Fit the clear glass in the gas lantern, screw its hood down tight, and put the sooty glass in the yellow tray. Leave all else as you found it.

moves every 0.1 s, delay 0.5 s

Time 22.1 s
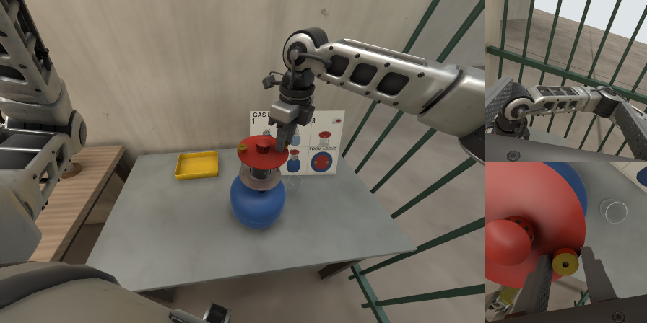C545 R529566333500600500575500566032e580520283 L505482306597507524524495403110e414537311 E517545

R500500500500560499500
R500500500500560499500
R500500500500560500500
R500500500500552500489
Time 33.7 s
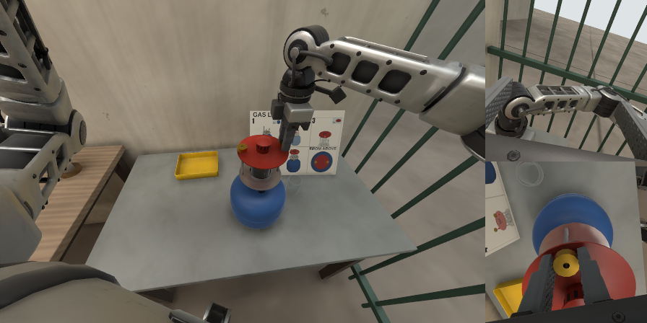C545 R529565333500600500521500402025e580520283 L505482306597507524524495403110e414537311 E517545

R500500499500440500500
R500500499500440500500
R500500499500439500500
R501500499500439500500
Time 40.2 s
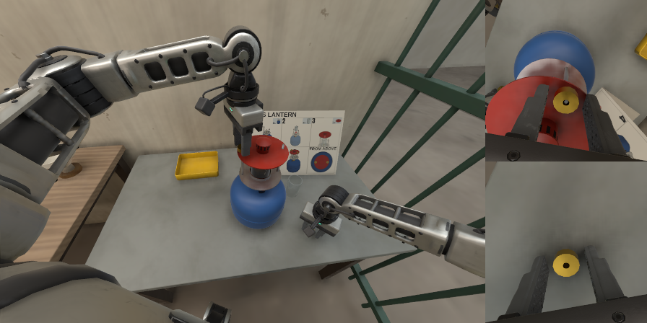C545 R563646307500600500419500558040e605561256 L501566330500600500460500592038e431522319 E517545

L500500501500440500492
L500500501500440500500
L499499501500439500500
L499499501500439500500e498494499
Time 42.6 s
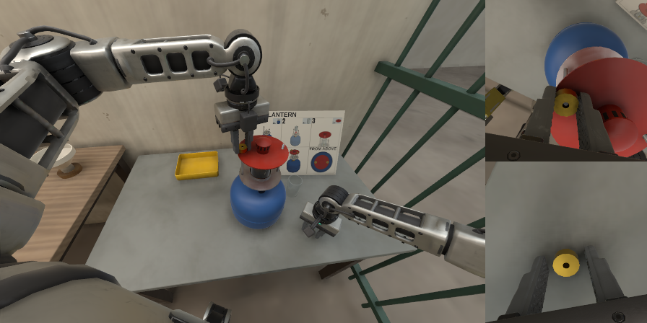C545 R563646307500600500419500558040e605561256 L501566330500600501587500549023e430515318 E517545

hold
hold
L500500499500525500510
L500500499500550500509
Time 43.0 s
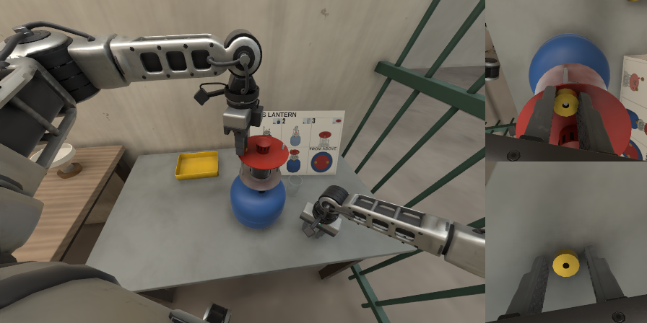C545 R563646307500600500419500558040e605561256 L501566330500600500512500599023e430513317 E517545

L500500499500560500500
L500500500500560500500
L500500501500560500500
L500500501500560500500
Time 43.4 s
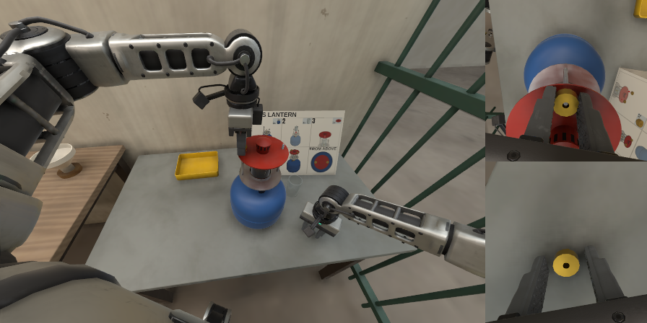C545 R563646307500600500419500558040e605561256 L501566330500600500511500599023e430513317 E517545

L500500500500560500500e500501500
L500500500500561500500
L500499500500561500500
L500500500500560500500
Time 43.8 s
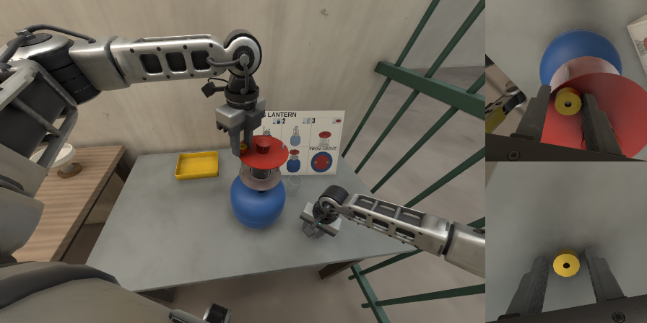C545 R563646307500600500419500558040e605561256 L501566329500600500577500564033e430515318 E517545

L500500500500560500500
L500500500500560500500
L500500500500560500500
L500500500500560500500e500500500
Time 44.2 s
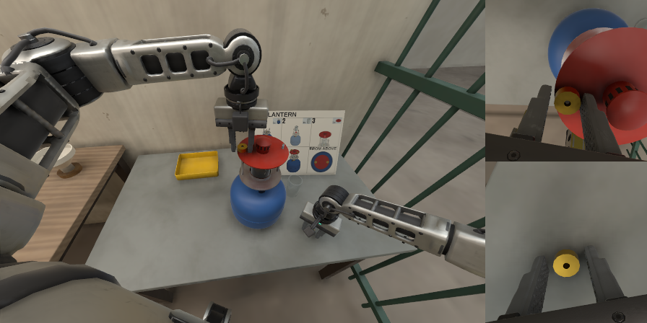C545 R563646307500600500419500558040e605561256 L501566330500600500598500480032e430516318 E517545

L500500500500561500500
L500500500500561500500
L500501500500560500500
L500500500500560500500
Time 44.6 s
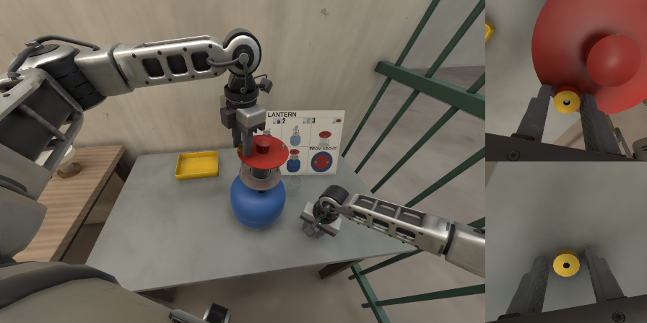C545 R563646307500600500419500558040e605561256 L501566330500600500546500411032e430518318 E517545

L500500500500560500500
L500500500500560500500
L500500500500560500500e500501500
L500500500500560500500
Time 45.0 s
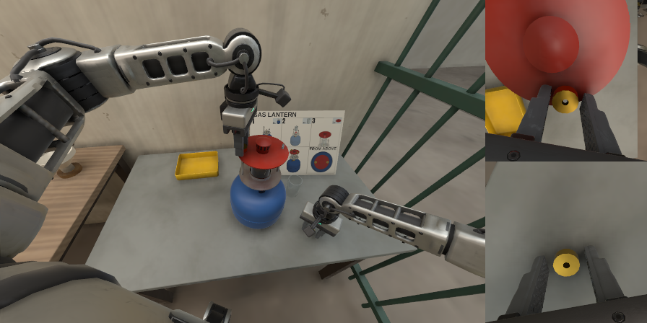C545 R564646307500600500419500558040e605561256 L501566330500600500450500414032e430520318 E517545

L500500500500560500500
L500500500500552500489
L500500500500511500500
L499500500500466501500
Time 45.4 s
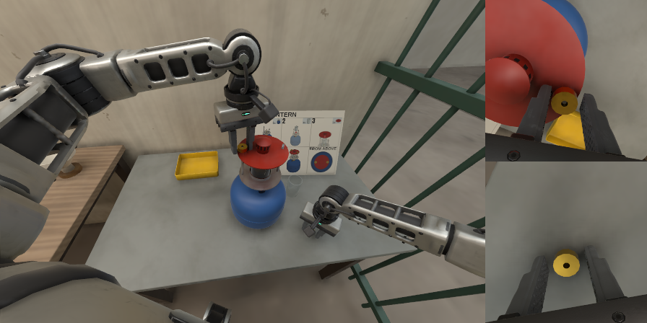C545 R563646307500600500419500558040e605561256 L501566330500600500404500474032e430521318 E517545

L500500500500444501500e501495500
L499500500500440500494
L499500501500439500500
L499500501500440500500
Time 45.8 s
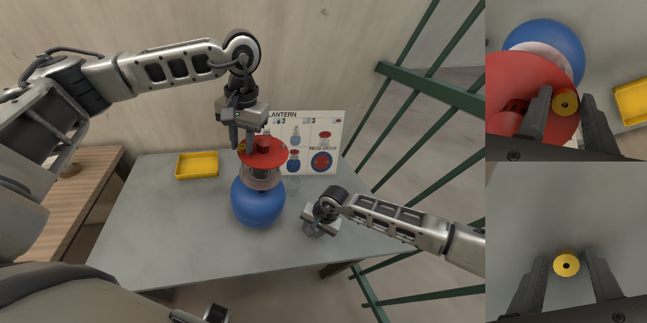C545 R563646307500600500419500558040e605561256 L501566329500600500416500555025e430522319 E517545

L499500501500440500500
L498500500500439500500e498494499
L498500500500439500500
L498500500500440500500
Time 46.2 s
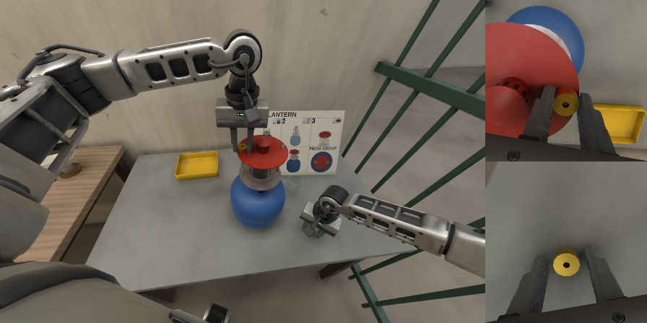C545 R563646307500600500419500558040e605561256 L501566329500600500400500493025e430521319 E517545

L498500500500440501500
L498500500500439501500
L498500499500439500500
L498500499500440500500e499494499
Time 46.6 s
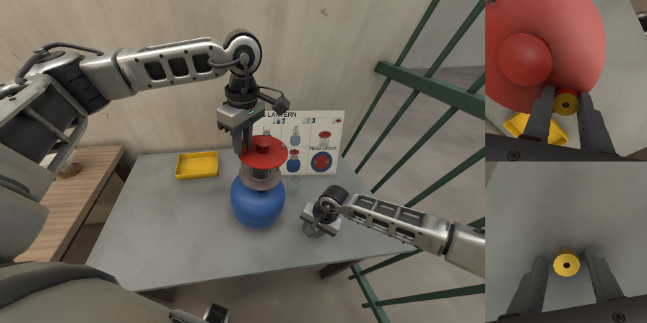C545 R563646307500600500419500558040e604561256 L501566330500600500443500418025e430520318 E517545

L498500499499440500500
L498500499499440500500
L498500498499440500500
L498500498499440500500
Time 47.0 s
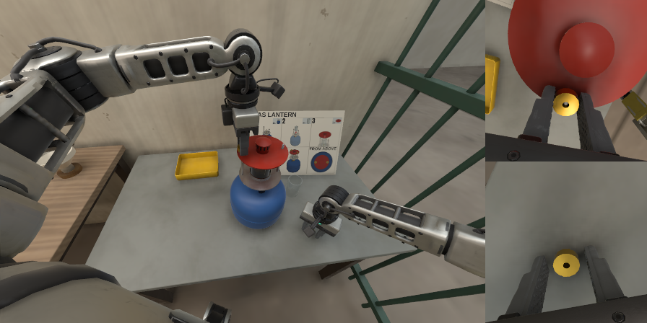C545 R563646307500600500419500558040e604561256 L502566330500600500529500404025e430519318 E517545

L499500498499439500500
L499500498499439500500e500494499
L499500498499440500500
L500500498499440500500
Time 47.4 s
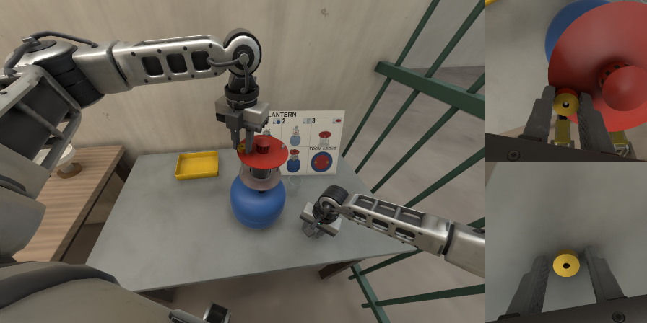C545 R563646307500600500419500558040e604561256 L501566330501600501593500462025e430517318 E517545

L500500498499440500500
L500500499499444500500
L500500499500465500500
L500500499500487500500
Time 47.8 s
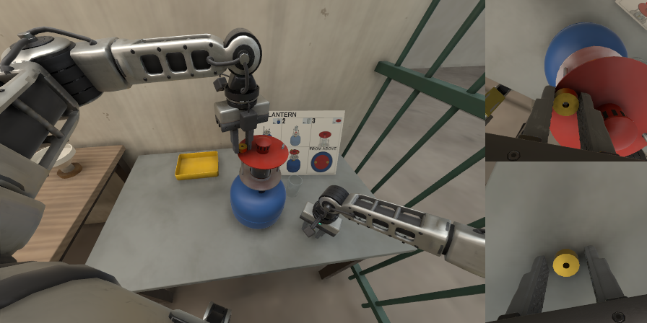C545 R563646307500600500419500558040e605561256 L501566330500600501581500558025e430514318 E517545

hold
hold
L500500499500525500510
L500500499500550500507
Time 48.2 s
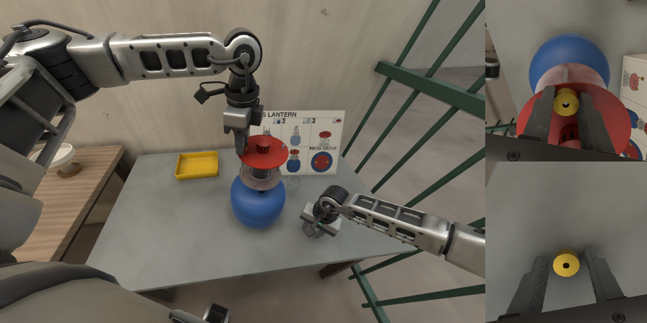C545 R563646307500600500419500558040e605561256 L501566330500600500519500598025e430513317 E517545

L500500500500560500500e498502500
L500500501500560500500
L500500501500560500500
L500500500500560500500
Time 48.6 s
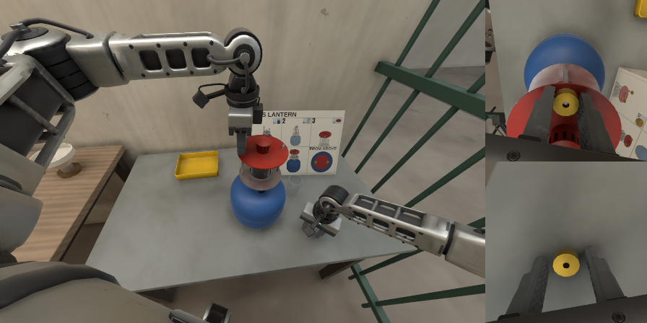C545 R563646307500600500419500558040e605561256 L501566330500600500511500599026e430513317 E517545

L500500500500560500500
L500500500500560500500
L500500500500560500500
L500500500500560500500e500501500
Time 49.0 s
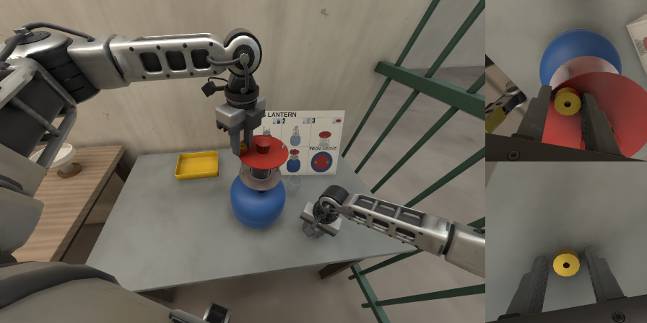C545 R563646307500600500419500558040e605561256 L501566330500600500583500555032e430515318 E517545

L500500500500561500500
L500500500500561500500
L500500500500560500500
L500500500500560500500
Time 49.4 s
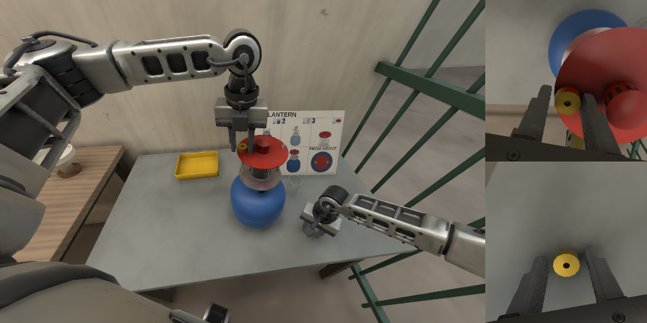C545 R563646307500600500419500558040e605561256 L501566330500600500598500481032e430517318 E517545

L500500500500560500500
L500500500500560500500e500500500
L500500500500560500500
L500500500500560500500
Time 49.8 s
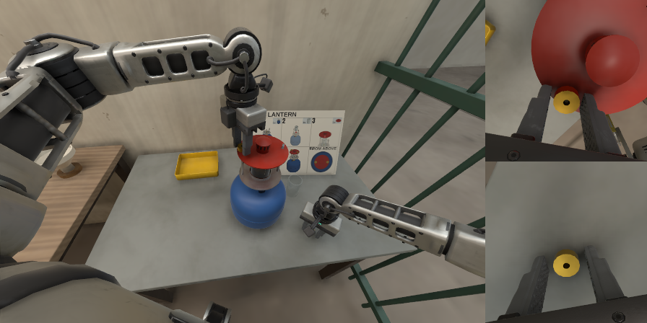C545 R563646307500600500419500558040e605561256 L501566330500600500536500407032e430518318 E517545

L500500500500561500500
L500500500500561500500
L500500500500560500500
L500500500500560500500
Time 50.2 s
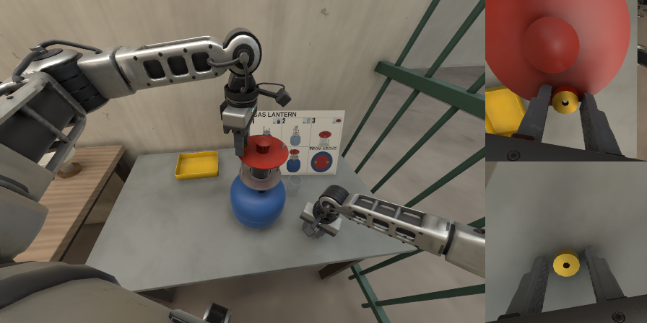C545 R564646307500600500419500558040e605561256 L501566330500600500450500413032e430519318 E517545

L500500500500560500500
L500500500500552500489e501498500
L500500500500511500500
L500500500500466501500
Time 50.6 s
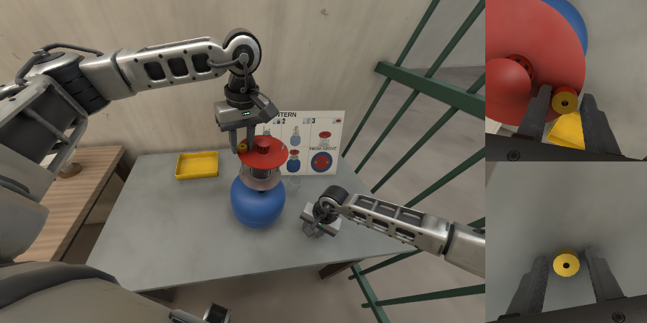C545 R563646307500600500419500558040e605561256 L501566330500600500403500474032e430521318 E517545

L500500500500444501500
L500500501500440500496
L499500501500439500500
L499500501500439500500
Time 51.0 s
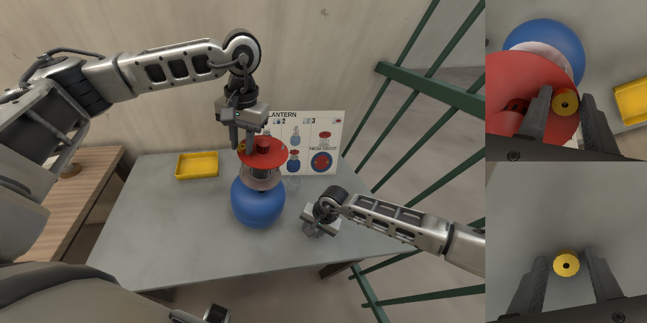C545 R563646307500600500419500558040e605561256 L501566329500600500418500557024e430521318 E517545

L499500501500440500500
L498500501500440500500e498494499
L498500500500439500500
L498500500500439500500
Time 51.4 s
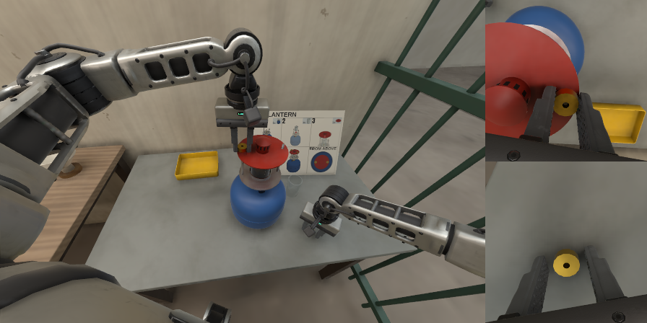C545 R563646307500600500419500558040e605561256 L501566329500600500402500482024e431521319 E517545

L498500500500440501500
L498500500500440501500
L498500499500440501500
L498500499500439500500
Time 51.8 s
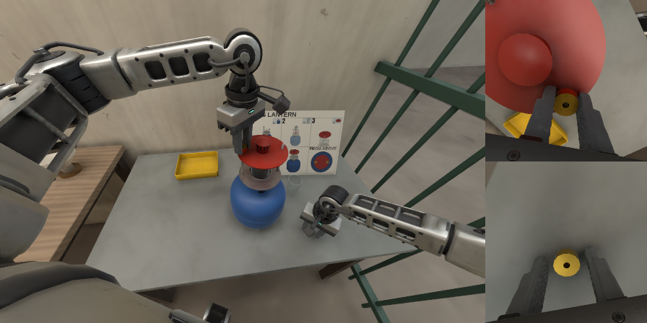C545 R563646307500600500419500558040e604561256 L501566330500600500453500412024e430519318 E517545

L498500499500439500500e499494499
L498500498499440500500
L498500498499440500500
L498500498499440500500
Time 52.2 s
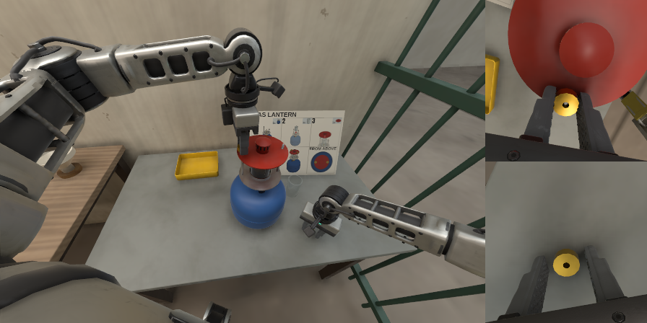C545 R563646307500600500419500558040e605561256 L502566330501600500539500408024e430518318 E517545

L499500498499440500500
L499500498499440500500
L499500498499440500500e500493499
L500500498499440500500
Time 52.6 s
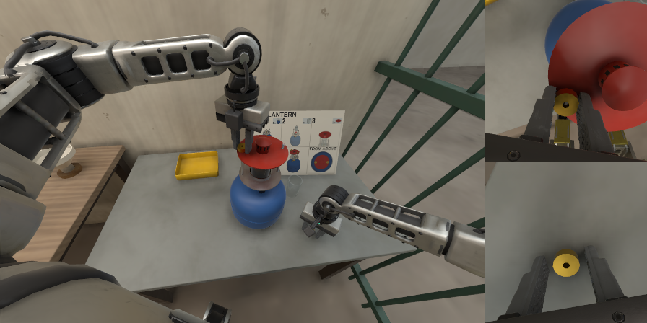C545 R563646307500600500419500558040e605561256 L501566330501600501596499473024e430516318 E517545

L500500498499440500500
L500500499499444500500
L500500499500464500500
hold
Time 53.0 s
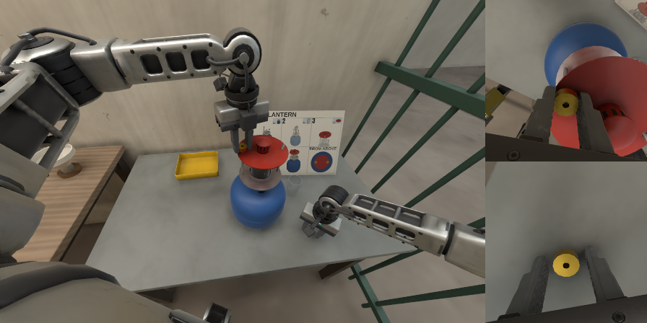C545 R563646307500600500419500558040e605561256 L501566330500600501582499558024e430515318 E517545

L500500499499498500500
hold
hold
L500500499500525500510
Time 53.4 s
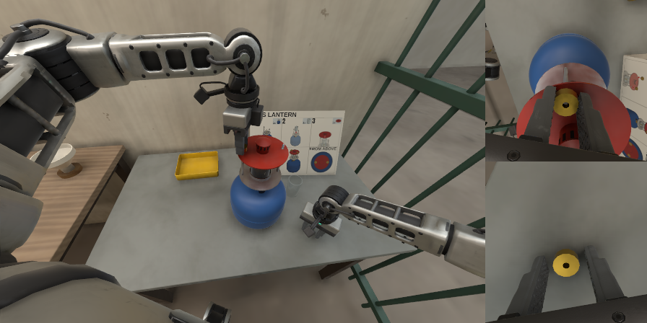C545 R563646307500600500419500558040e605561256 L501566330500600500513500599024e430513317 E517545

L500500499500550500508
L500500500500559500500
L500500501499560500500
L500500501500560500500e500501500
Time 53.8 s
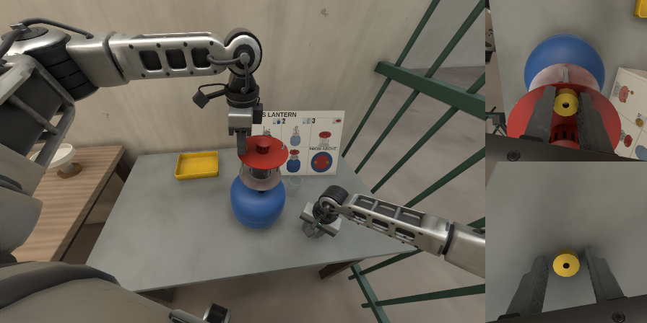C545 R563646307500600500419500558040e605561256 L501566330500600500508500600024e430513317 E517545

L500500500500560500500
L500500500500560500500
L500500500500560500500
L500500500500561500500
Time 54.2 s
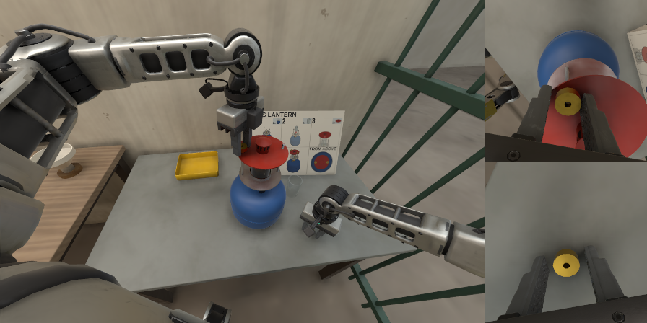C545 R563646307500600500419500558040e605561256 L501566330500600500577500564032e430515318 E517545

L500499500500561500500
L500500500500560500500
L500500500500560500500e500500500
L500500500500560500500
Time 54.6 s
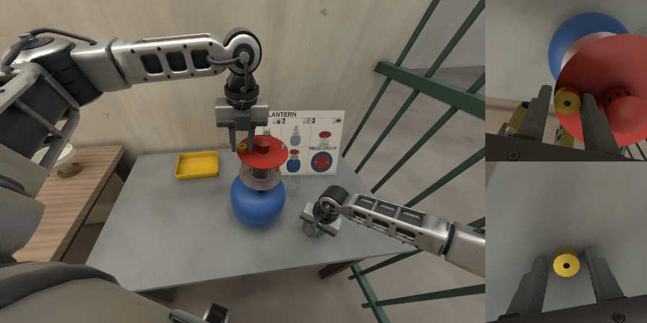C545 R563646307500600500419500558040e605561256 L501566330500600500600500492032e430516318 E517545

L500500500500560500500
L500500500500560500500
L500500500500560500500
L500500500500561500500
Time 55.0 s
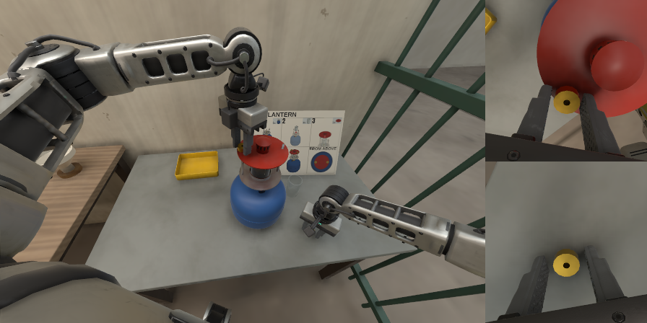C545 R563646307500600500419500558040e605561256 L501566330500600500556500417032e430518318 E517545

L500500500500561500500
L500500500500560500500
L500500500500560500500e500500500
L500500500500560500500
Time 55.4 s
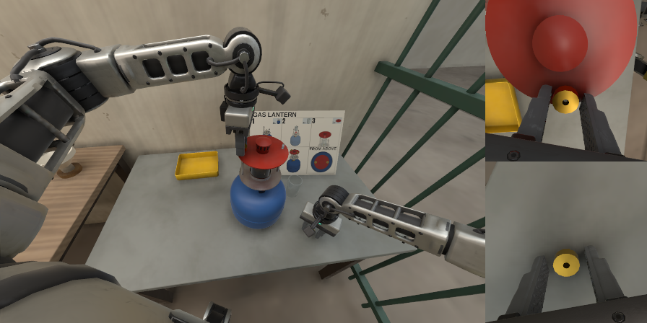C545 R564646307500600500419500558040e605561256 L501566330500600500471500404032e430519318 E517545

L500500500500560500500
L500501500500560501500
L500500500500552501489
L500500500500511500500
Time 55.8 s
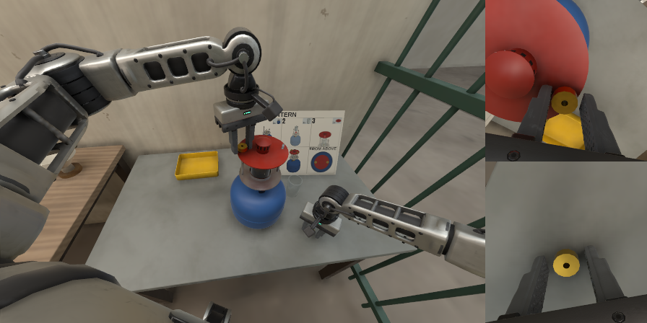C545 R563646307500600500419500558040e605561256 L501566330500600500407500463032e430521318 E517545

L500500500500466500500
L500500500500444500500e498494499
L499500500500440500494
L499500500500440500500
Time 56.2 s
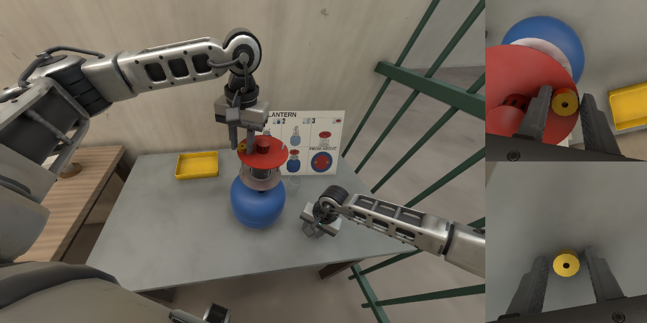C545 R563646307500600500419500558040e605561256 L501566329500600500416500555026e431522319 E517545

L499500500500439500500
L499500500500439500500
L499500500500440500500
L498500500500440500500
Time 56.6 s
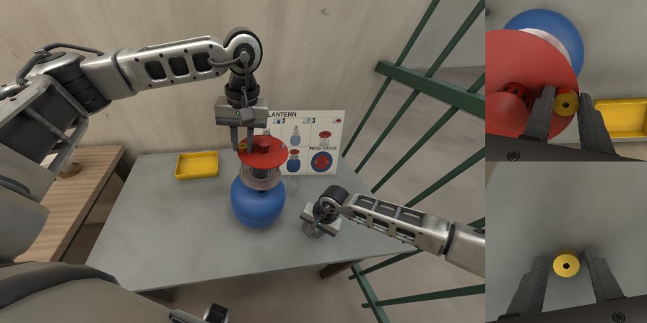C545 R563646307500600500418500558040e605560256 L501565329500600500400500504025e431520319 E517545

L498500500500440500500
L498500500500439500500
L498500500500439500500e498494499
L498500499500440500500
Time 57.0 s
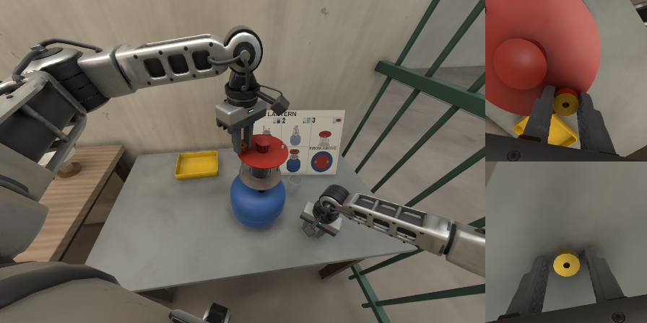C545 R563646307500600500419500558040e605560256 L501565330500600500443500418025e430519318 E517545

L498500499500440500500
L498500499499440501500
L498500499499440501500
L498500498500439500500
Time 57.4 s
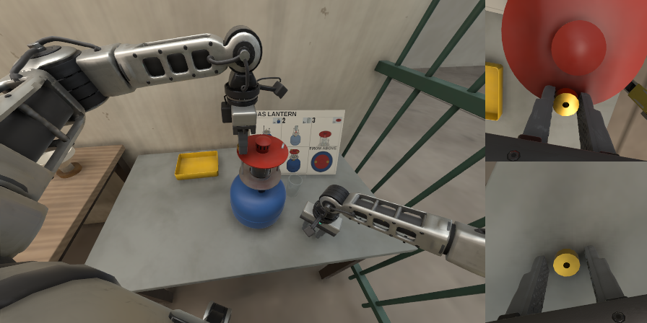C545 R563646307500600500419500558040e605561256 L501565330500600500518500402025e430519318 E517545

L499500498500439500500
L499500498499440500500e500493499
L499500498499440500500
L499500498499440500500
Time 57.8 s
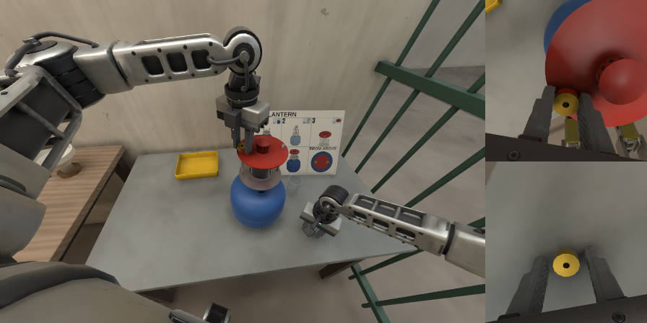C545 R563646307500600500419500558040e605561256 L501565330500600500588500452025e430517318 E517545

L499500498499440500500
L500500499499440500500
L500500499500444500500
L500500499500464500500
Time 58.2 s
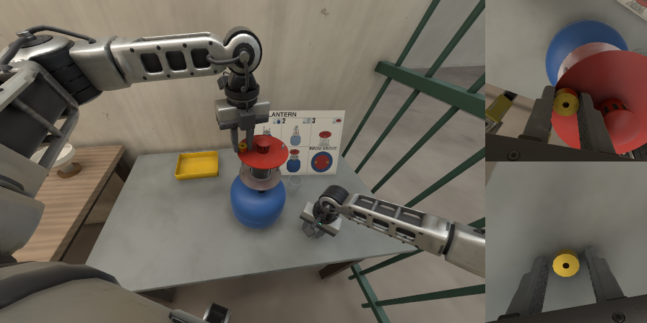C545 R563646307500600500419500558040e605561256 L501565330500600501592500539025e430515318 E517545

hold
hold
hold
L500500499500524500510
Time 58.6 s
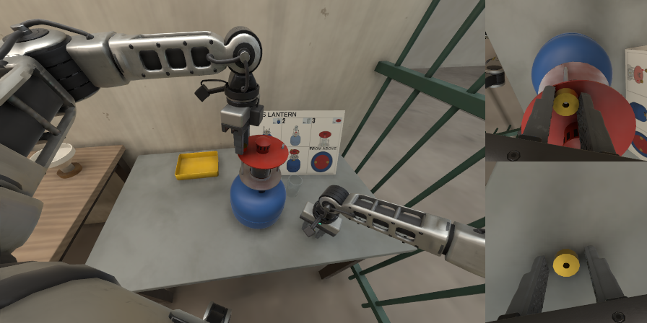C545 R563646307500600500419500558040e605561256 L501565330500600501519499598025e430513317 E517545

L500500499500549500507
L500500500500560500500e498502500
L500500501499560500500
L500500500500560500500
